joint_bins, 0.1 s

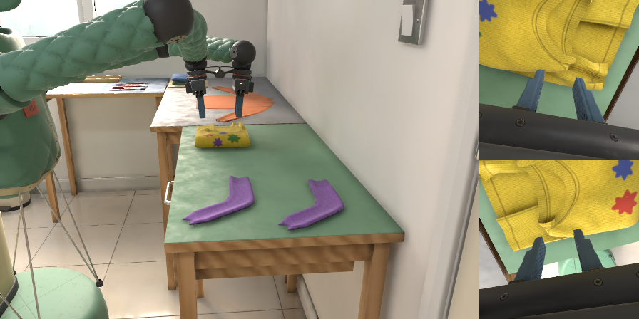R joints 113 8 -106 103 104 -80 90, 646 180 860, 9 -11 -99, 0 -99 11, 40. L joints 100 45 -96 101 104 -88 -124, 775 192 859, -9 -11 -99, -1 99 -11, 40. Torso joints 455. Base. Camera 670 -1247 1220, 7 93 -35, 100 -8 0

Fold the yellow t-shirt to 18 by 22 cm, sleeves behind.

127 132 129 131 126 134 128 93 129 125 127 128 126 125 129 93 128 128 128 128
